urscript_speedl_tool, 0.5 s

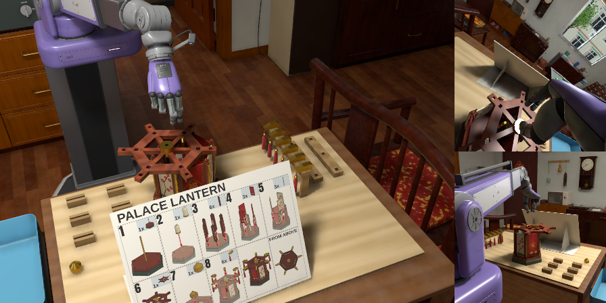R -136 689 980, 1 100 -1, 24 -1 -97, 30, tips 15 25 122, 24 70 124, 7 70 123, -9 32 79, -18 32 70. Base. Camera 1803, 0 64 77, 100 1 0

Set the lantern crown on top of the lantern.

speedl(in_tool([-0.049, 0.017, 0.125, 0.00, -0.01, 0.38]), a=5)
rq_move(118)
set_thumb([0.000, -0.011, 0.000])
set_index([0.000, 0.012, -0.001])
set_middle([0.000, 0.011, -0.002])
set_ring([0.000, 0.000, 0.000])
set_little([0.000, 0.000, 0.000])
set_base([0.000, 0.000, 0.000])
